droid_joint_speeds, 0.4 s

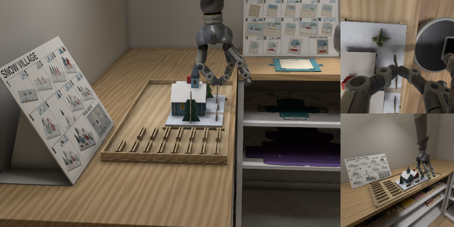R joints -26 47 -53 116 -115 -57 -39, 498 -140 98, -7 1 -100, -100 6 7, 0, tips 0 -10 174, 30 95 176, 0 9 177, -30 95 176. Torso joints 799. Base. Camera 524 1552 531, 7 -95 -31, -100 -7 -2

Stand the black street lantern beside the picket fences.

[0.00, 0.02, 0.01, -0.01, 0.00, 0.00, 0.02, 1.00, 0.000, 0.000, 0.000, 0.000, 0.000, 0.000, 0.000, 0.000, 0.000, 0.000, 0.000, 0.000, 0.000, 0.000, 0.000, 0.000]
